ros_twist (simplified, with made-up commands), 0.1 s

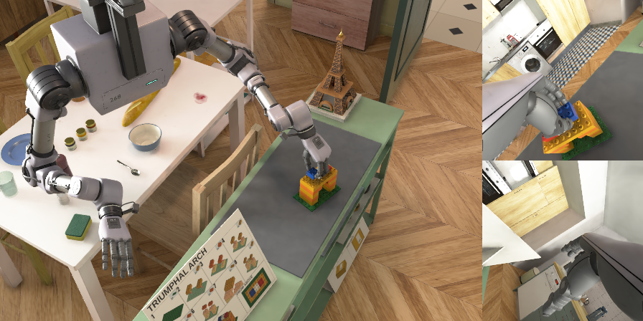R 454 -291 1103, 54 -45 -71, 79 -1 61, 96, tips 15 -12 123, 26 105 124, 5 106 125, -16 106 122, -40 102 103. L 408 459 946, 0 -1 -100, -99 -10 0, 25, tips 15 -25 124, 22 -65 125, 5 -65 125, -12 -42 56, -28 -40 50. Base. Camera 1311 -482 2356, -57 40 -72, 59 80 -3

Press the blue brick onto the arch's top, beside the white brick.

right_twist: {linear: {x: 0.000, y: 0.000, z: 0.000}, angular: {x: 0.00, y: 0.00, z: 0.00}}
right_gripper: {position: 0.096}
right_thumb: {thumb_x: 0.000, thumb_y: 0.000, thumb_z: 0.000}
right_index: {index_x: 0.000, index_y: 0.000, index_z: 0.000}
right_middle: {middle_x: 0.000, middle_y: 0.000, middle_z: 0.000}
right_ring: {ring_x: 0.000, ring_y: 0.000, ring_z: 0.000}
right_little: {little_x: 0.000, little_y: 0.000, little_z: 0.000}
left_twist: {linear: {x: -0.005, y: 0.002, z: -0.056}, angular: {x: 0.00, y: 0.00, z: 0.00}}
left_gripper: {position: 0.010}
left_thumb: {thumb_x: 0.000, thumb_y: 0.000, thumb_z: 0.000}
left_index: {index_x: 0.000, index_y: 0.000, index_z: 0.000}
left_middle: {middle_x: 0.000, middle_y: 0.000, middle_z: 0.000}
left_ring: {ring_x: 0.000, ring_y: 0.000, ring_z: 0.000}
left_little: {little_x: 0.000, little_y: 0.000, little_z: 0.000}
cmd_vel: {linear: {x: 0.000, y: 0.000}, angular: {z: 0.00}}
